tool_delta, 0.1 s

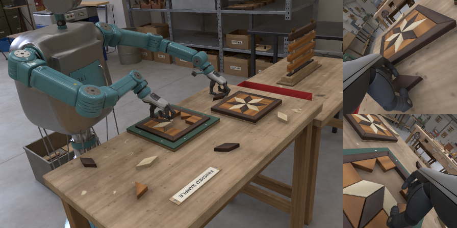R -110 634 1259, 3 100 5, 90 0 -44, 30, tips 16 15 107, 16 78 107, 6 43 73. L 179 679 1558, 0 100 0, -88 0 47, 20, tips 17 -23 106, 17 -72 107, 6 -44 68. Base. Camera 687, -5 43 90, 99 12 0

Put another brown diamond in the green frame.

R454510498498498536501t500500500i500500500m500500502 L501501482500500501485t500495499i501506499m500500497 B500500500
